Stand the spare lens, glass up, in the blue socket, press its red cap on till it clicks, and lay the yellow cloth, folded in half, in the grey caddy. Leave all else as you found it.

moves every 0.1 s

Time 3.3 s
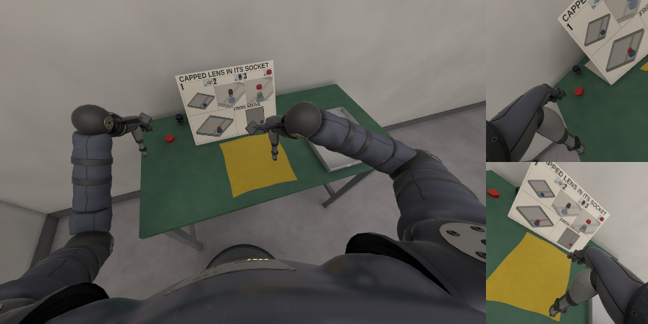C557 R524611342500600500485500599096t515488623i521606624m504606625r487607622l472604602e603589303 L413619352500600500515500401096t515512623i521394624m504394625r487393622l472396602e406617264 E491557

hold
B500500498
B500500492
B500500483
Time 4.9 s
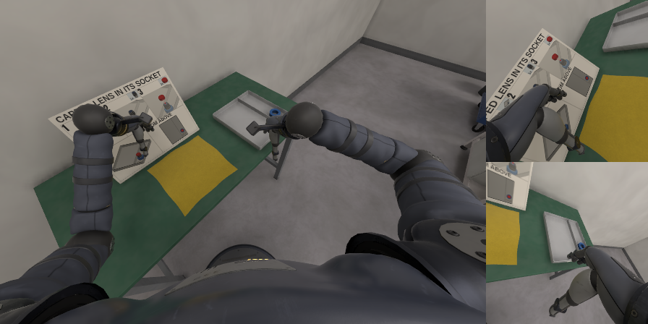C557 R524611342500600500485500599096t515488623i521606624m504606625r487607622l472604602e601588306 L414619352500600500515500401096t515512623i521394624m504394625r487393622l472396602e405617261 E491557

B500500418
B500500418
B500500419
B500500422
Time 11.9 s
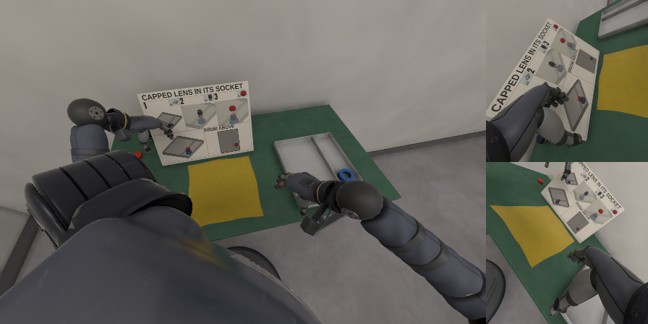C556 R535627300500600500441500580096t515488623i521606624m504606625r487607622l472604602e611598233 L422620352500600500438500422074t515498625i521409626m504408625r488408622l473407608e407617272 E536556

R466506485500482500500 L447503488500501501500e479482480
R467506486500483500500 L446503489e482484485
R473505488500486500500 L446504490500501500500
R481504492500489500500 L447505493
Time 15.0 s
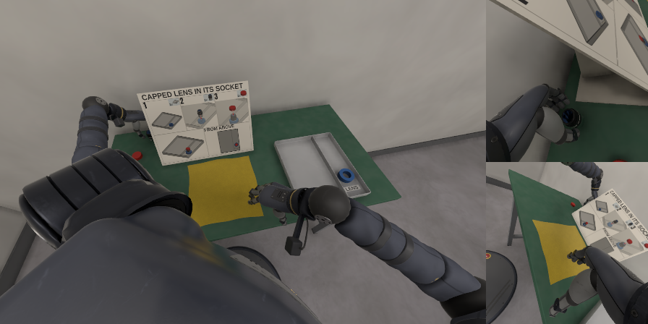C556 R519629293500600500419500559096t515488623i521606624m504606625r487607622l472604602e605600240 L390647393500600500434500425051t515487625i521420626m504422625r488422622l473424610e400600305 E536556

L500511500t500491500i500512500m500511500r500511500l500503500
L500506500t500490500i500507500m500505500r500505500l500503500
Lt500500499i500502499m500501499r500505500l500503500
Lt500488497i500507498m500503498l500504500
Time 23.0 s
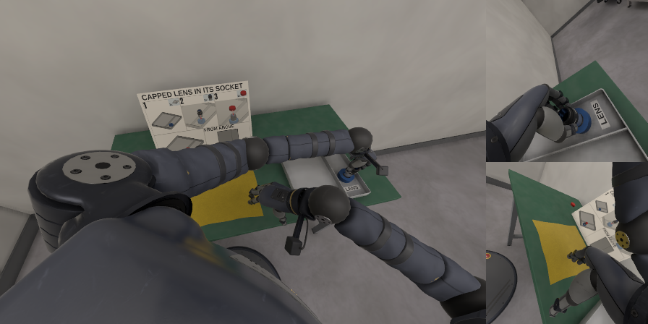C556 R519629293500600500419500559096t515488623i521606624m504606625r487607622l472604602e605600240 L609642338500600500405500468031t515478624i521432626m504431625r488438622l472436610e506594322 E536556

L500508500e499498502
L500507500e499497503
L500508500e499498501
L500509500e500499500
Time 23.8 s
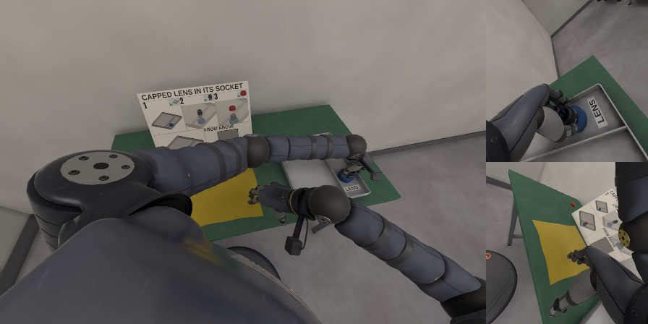C556 R519629293500600500419500559096t515488623i521606624m504606625r487607622l472604602e605600240 L609649338500600501405500468031t515478624i521432626m504431625r488438622l472436610e507593323 E536556

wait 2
Lt500490498i499506498m501505498
Lt501500500i500501500m500501500
Lt500501500i500498500m500499500r500498500l500498500
Lt500502500i500497500m500497500r500497500l500497500
Lt500503500i500496500m500496500r500495500l500495500
L500501500t500507500i500492500m500492500r500490500l500489500
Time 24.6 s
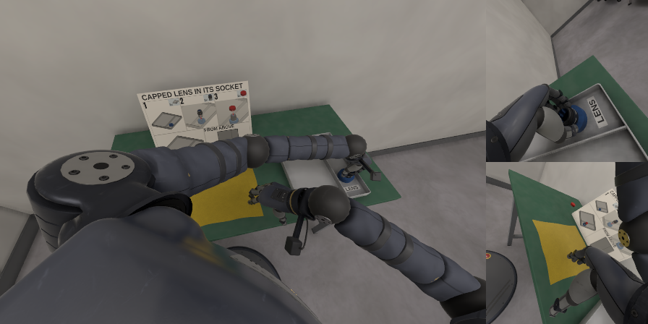C556 R519630293500600500419500559096t515488623i521606624m504606625r487607622l472604602e605600240 L609649338500600501405500468038t515481624i521428626m504428626r488435622l472433610e507593323 E536556

Lt500514500i500485500m500485500r500483500l499478500
Lt500515500i500482500m500483500r500477500l499478498
Ll501485497
Li500494500r500490500l501495498
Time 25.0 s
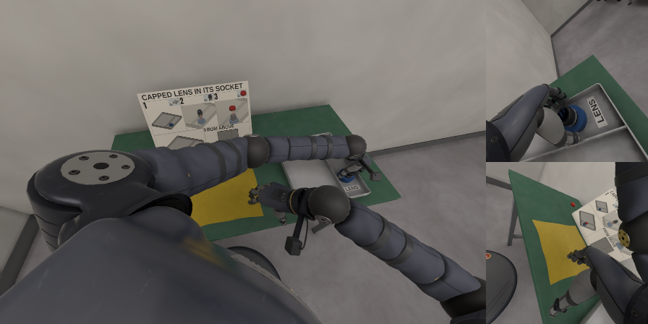C556 R519630293500600500419500559096t515488623i521606624m504606625r487607622l472604602e605600240 L609649338500600501405500468070t515496625i521412626m504411626r488412622l472410609e507593323 E536556

hold
hold
L500494500e498496504
L500484500e497489510
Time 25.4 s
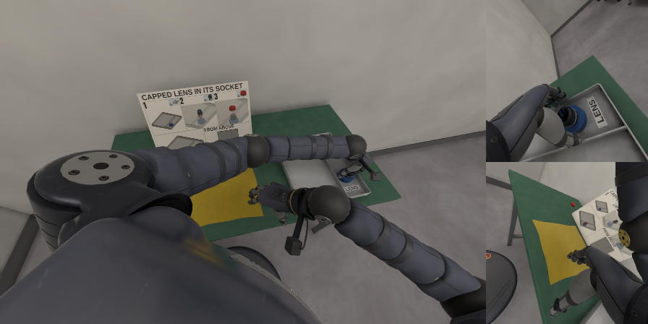C556 R519630293500600500419500559096t515488623i521606624m504606625r487607622l472604602e605600240 L609648338500600501405500468074t515498624i521408626m504409626r487409622l473409609e507592323 E536556

L498473500e495485515
L494463501e491485517
L485463500e484490519
L475470500500500500500
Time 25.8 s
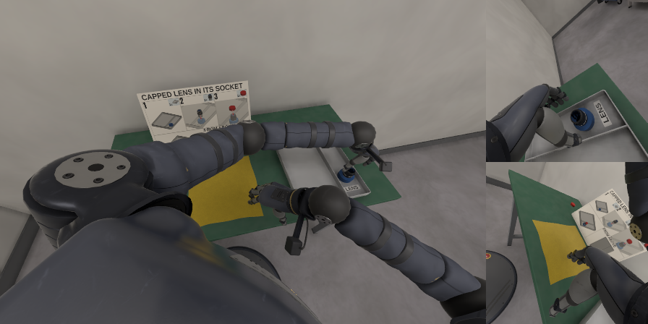C556 R519629293500600500419500559096t515488623i521606624m504606625r487607622l472604602e605600240 L606634338500600501405501468074t515498624i521408626m504409626r487409622l473409609e502587331 E536556

L472480500
L478488500
L487494500
L495498500
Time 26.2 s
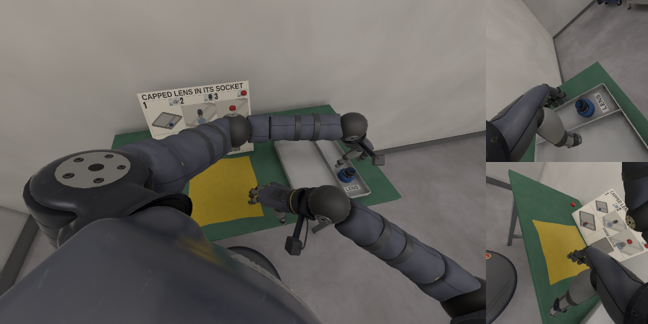C556 R519629293500600500419500559096t515488623i521606624m504606625r487607622l472604602e606600240 L598628338501600501405501468074t515498624i521408626m504409626r487409622l473409609e494587336 E536556

hold
hold
hold
L499500500
L494501501499499499500
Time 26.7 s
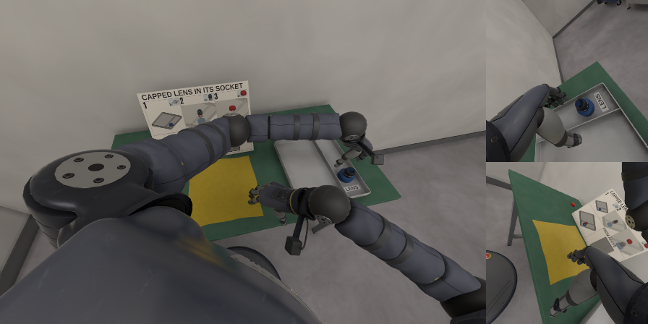C556 R519629293500600500419500559096t515488623i521606624m504606625r487607622l472604602e605600240 L597628338500600501405501468074t515498624i521408626m504409626r487409622l473409609e493587337 E536556

L486504503497498499500e486511501
L476506507495496499500e477519500
L466508511493493498500e468525498
L456508517493491498500e458528497
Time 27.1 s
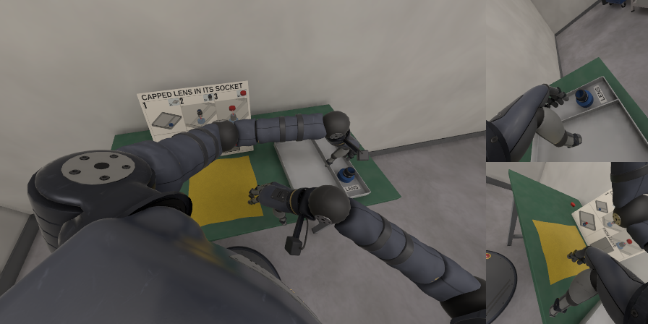C556 R519629293500600500419500559096t515488623i521606624m504606625r487607622l472604602e605600240 L587630341503600494408500462074t515498624i521408626m504409626r487409622l473409609e483595337 E536556

L446508521494489499500e451529494
L437507524496487499500e445527490
L430505526498486500500e442523487
L426502526501487502500e442517486
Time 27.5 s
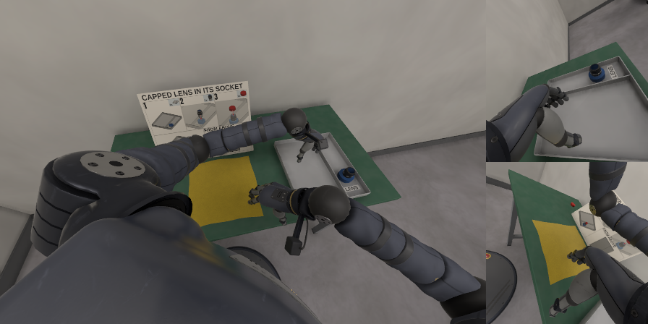C556 R519630293500600500419500559096t515488623i521606624m504606625r487607622l472604602e605600240 L560633351506599489416499445074t515498624i521408626m504409626r487409622l473409609e459606333 E536556

L427499523503487503500e444511485
L432496519504488504500e450505485
L440494515505490504500e457501487
L452493510505493504500e466499489
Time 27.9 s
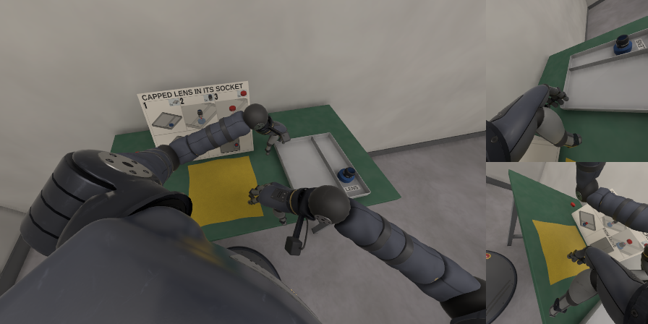C556 R519630293500600500419500559096t515488623i521606624m504606625r487607622l472604602e605600240 L530632360504600496428500431074t515498624i521408626m504409626r487409622l473409609e437609326 E536556

L467494506504495504500e478498493
L482496503e489498497
hold
L499500500500500501500
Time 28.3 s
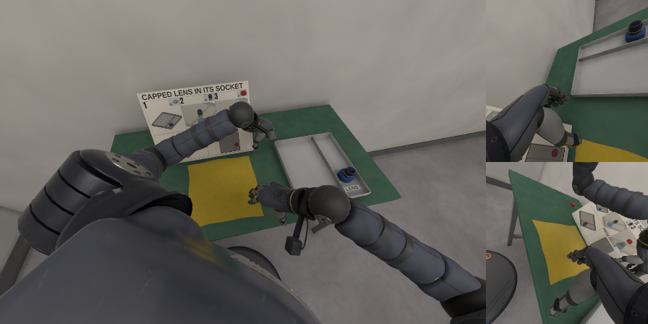C556 R519629293500600500419500559096t515488623i521606624m504606625r487607622l472604602e605600240 L520630362501600500431500428074t515498624i521408626m504409626r487409622l473409609e430608324 E536556

hold
hold
L489500498
L475500495
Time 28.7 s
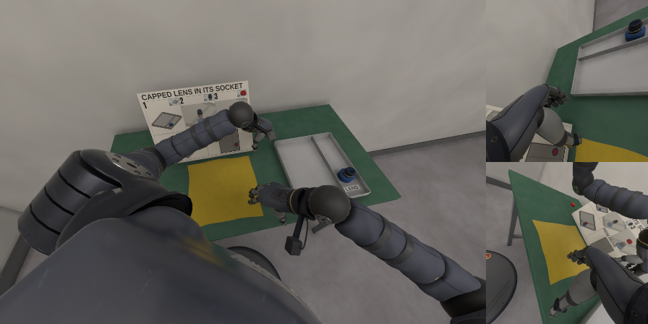C556 R519629293500600500419500559096t515488623i521606624m504606625r487607622l472604602e605600240 L520630362500600500431500428074t515498625i521408626m504409626r487409622l473409609e428608324 E536556

L461501492
L451502491
L447502490
L448502490e442453479
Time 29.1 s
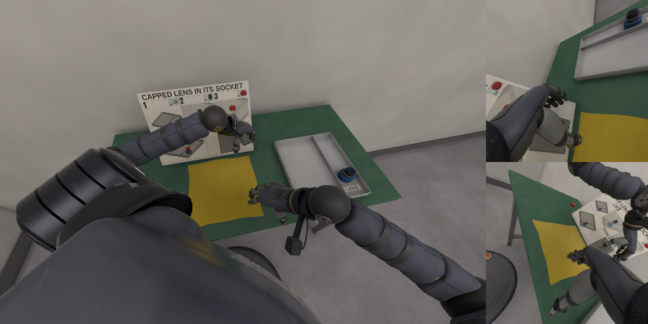C556 R519629293500600500419500559096t515488623i521606624m504606625r487607622l472604602e606600240 L499631358500600500431500428074t515498624i521408626m504409626r487409622l473409609e406598316 E536556

L454501490500500500500e452455477
L460501491e467479468
L460502491e477501456
L453503490e478503446
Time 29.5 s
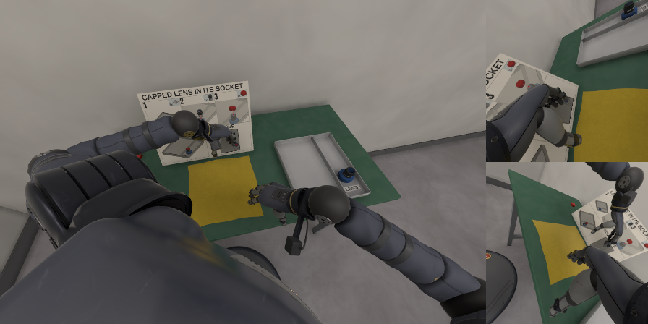C556 R519630293500600500419500559096t515488623i521606624m504606625r487607622l472604602e605600240 L480631354501600500431501428074t515498624i521408626m504409626r487409622l473409609e390587302 E536556

L446502490e480498441
L444501490e486501439
L445501490e498512438
L446502490e509522441
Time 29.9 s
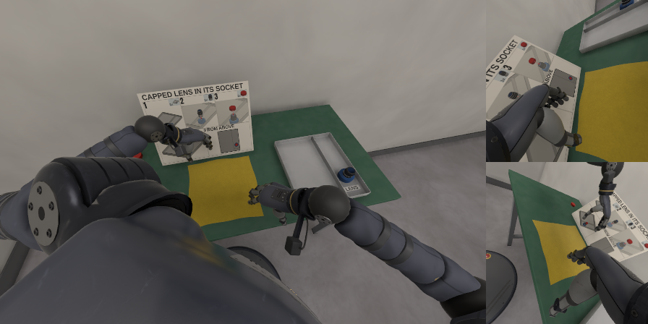C556 R519630293500600500419500559096t515488623i521606624m504606625r487607622l472604602e606600240 L456632350501600500431501428074t515498624i521408626m504409626r487409622l473409609e384589275 E536556

L446503490e517526448
L447503490500500501500e518522457
L447502490e518517467
L447502489e513510475
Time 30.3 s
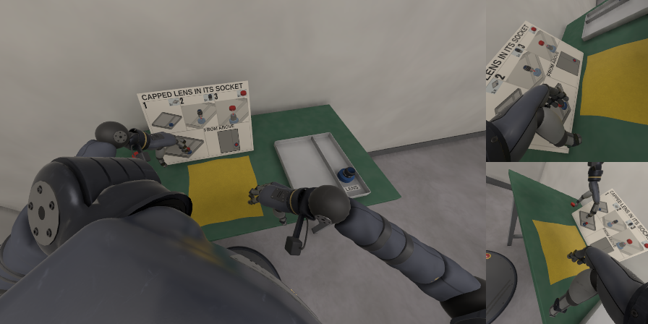C556 R519629293500600500419500559096t515488623i521606624m504606625r487607622l472604602e605600240 L432632345500600501431501428074t515498625i521408626m504409626r488409622l473409609e392599255 E536556

L447502490e512510483
L447502490e509506488
L447502491e502498492
L447503494
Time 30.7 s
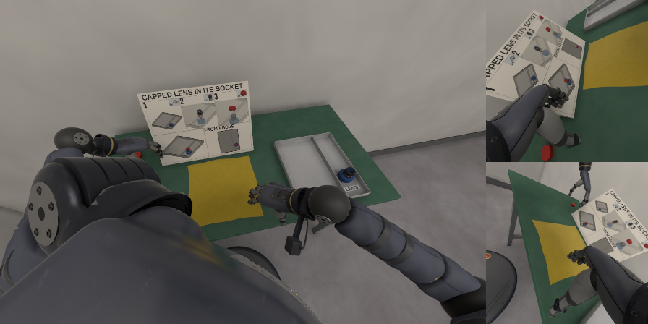C556 R519629293500600500419500559096t515488623i521606624m504606625r487607622l472604602e605600240 L409633341500600501431501428074t515498625i521408626m504409626r487409622l473409609e395601249 E536556

L448505502
L452507516
L459509530
L469511541
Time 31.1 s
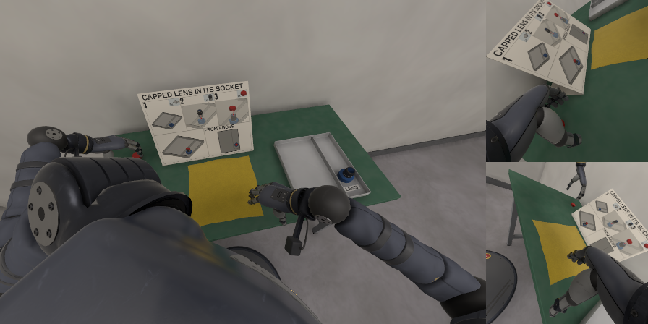C556 R519630293500600500419500559096t515488623i521606624m504606625r487607622l472604602e605600240 L388636347501600500431501428074t515498624i521408626m504409626r487409622l473409609e391598258 E536556

L477513546
L482515544
L487517536
L493519520
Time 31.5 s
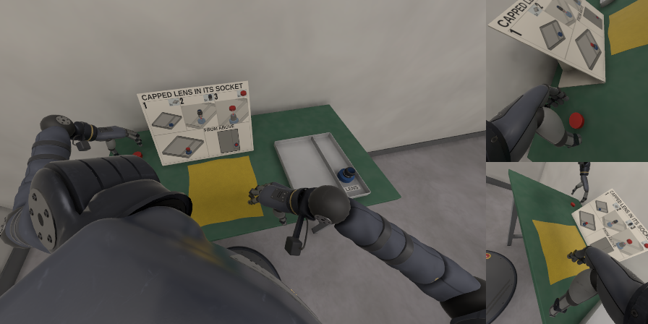C556 R519630293500600500419500559096t515488623i521606624m504606625r487607622l472604602e605600240 L379643365501600500431500428074t515498625i521408626m504409626r487409622l473409609e388596277 E536556

L498517507
L500509501
hold
hold
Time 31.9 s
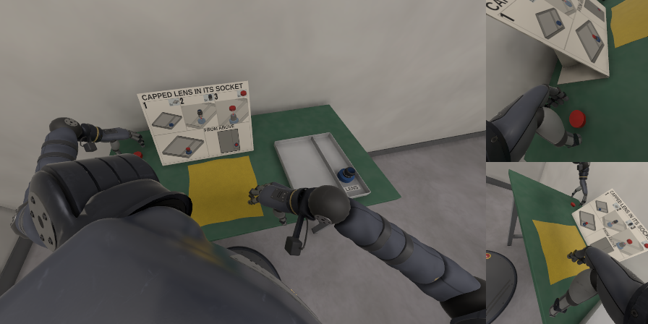C556 R519630293500600500419500559096t515488623i521606624m504606625r487607622l472604602e605600240 L379647367500600500431500428074t515498625i521408626m504409626r488409622l473409609e389597280 E536556

hold
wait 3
L501500500
hold
hold
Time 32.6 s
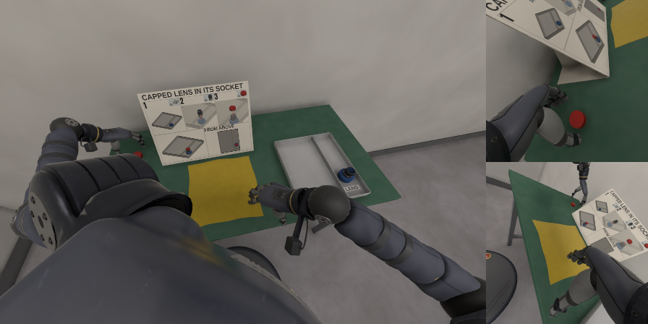C556 R519630293500600500419500559096t515488623i521606624m504606625r487607622l472604602e605600240 L379647367500600500431500428074t515498625i521408626m504409626r487409622l473409609e389597280 E536556

hold
L500506500t500494500i500505500m500506500r500506500l500507501
L501513499t500488500i500510500m500512500r500511500l500512501
L501516499i500510500m500512500r500511500
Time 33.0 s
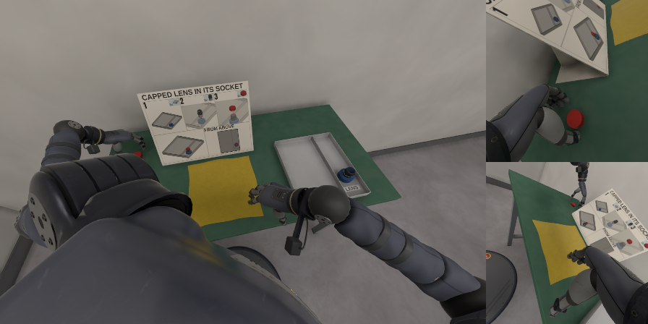C556 R519630293500600500419500559096t515488623i521606624m504606625r487607622l472604602e605600240 L379651367500600500431500428059t515490625i521415626m504417626r488417622l473420611e390598280 E536556

L500515499t500489500i500510500m500512500r500512500
L500513500t500490500i500511500m500513500r500512500l499506499
L500510500t500490500i500512500m500511500r500512499l500509499
L500506500t500490500i500507500r500506499
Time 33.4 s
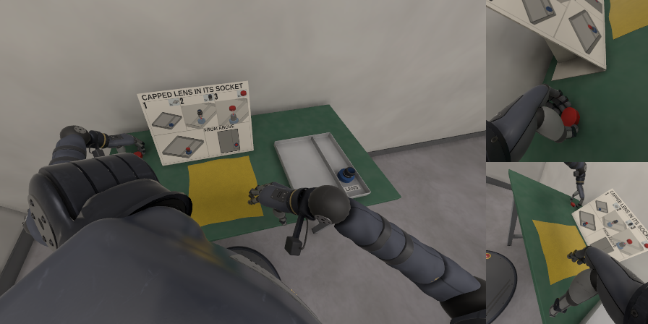C556 R519630293500600500419500559096t515488623i521606624m504606625r487607622l472604602e605600240 L379656367500600500431500428036t516480625i521429626m504430626r488431622l473429609e391600281 E536556

Lt499501499i500504499m500502499r500505500l500505500
Lt500488497i500507498m500505498r500504500l500504500
Lt502474492i499514496m501509496
Lt504463487i499518495m501511496
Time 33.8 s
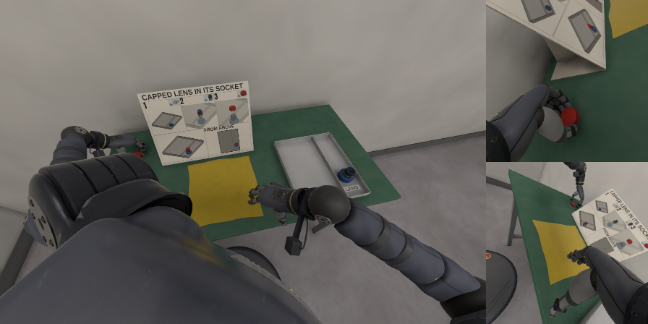C556 R519630293500600500419500559096t515488623i521606624m504606625r487607622l472604602e605600240 L379657367500600500431500428033t515479624i521430625m504431625r488435621l473433609e392600281 E536556

Lt504465488
Lt503465488i499520494m500513496r500502500l500502500
hold
Lt503467489
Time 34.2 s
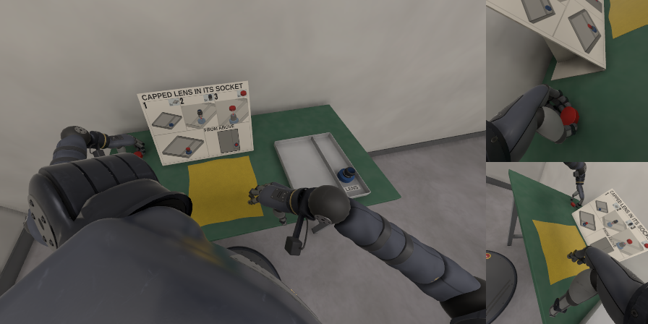C556 R519630293500600500419500559096t515488623i521606624m504606625r487607622l472604602e605600240 L379657367500600500431500428032t515478624i521430625m503431626r488437621l473435609e392600281 E536556

Lt503470490i499519495m501512496
Lt502472491i499517495m501511496
Lt502474493i499516496
L500498500t502477494i500515496m501510497
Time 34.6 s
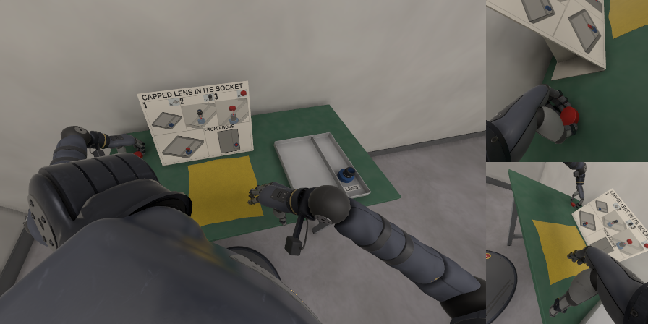C556 R519630293500600500419500559096t515488623i521606624m504606625r487607622l472604602e605600240 L379656367500600500431500428033t515478624i521430625m503431626r488437621l473435609e392600281 E536556

L500487500i500514496
L501474499t502478494m501509497
L505462494500501500500i499513497
L511456487500502500500t502476493i499514496m501510497e490488481
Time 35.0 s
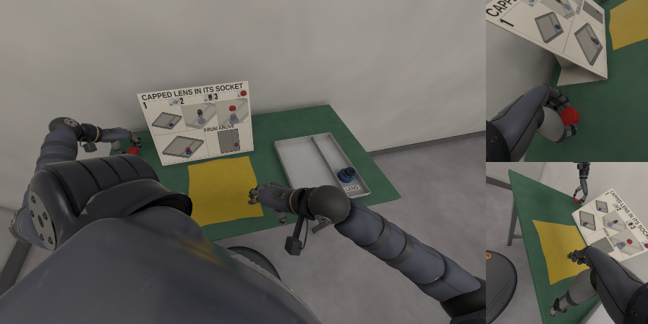C556 R519630293500600500419500559096t515488623i521606624m504606625r487607622l472604602e605600240 L380644365500600501430500428033t516478624i521430625m504431626r488437621l473435609e390598278 E536556

L519458477500502500500t502473492i499516496
L526464470500502499500t502472492
L533470468500503499500m501511496
L538474471499504500500
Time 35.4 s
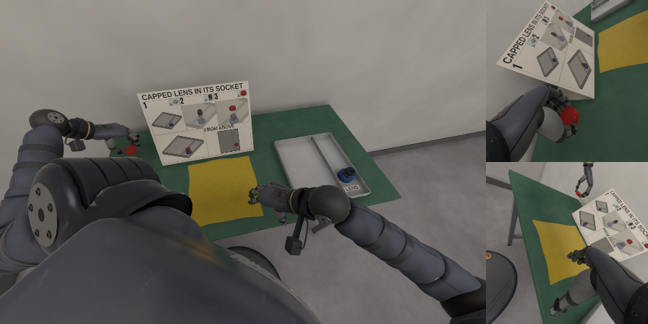C556 R519629293500600500419500559096t515488623i521606624m504606625r487607622l472604602e605600240 L393628353500600501427500431033t516478624i522430626m504430626r488437621l473435609e388596265 E536556

L545480479499504500500
L551488487500503499500t501474492
L554496496500503499500
L555501502499503499500t501475493i499516496
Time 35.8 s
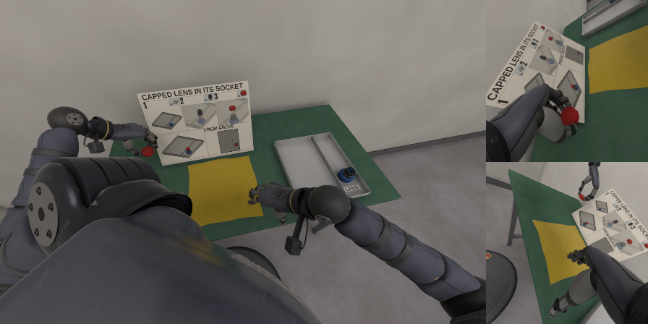C556 R519629293500600500419500559096t515488623i521606624m504606625r487607622l472604602e605600240 L415624348499600501424500435033t515478624i522430626m504430626r488437621l473435609e390597259 E536556

L555503505500503499500
L555504505500503499500
L555504505500503500500
L555504505500504500500
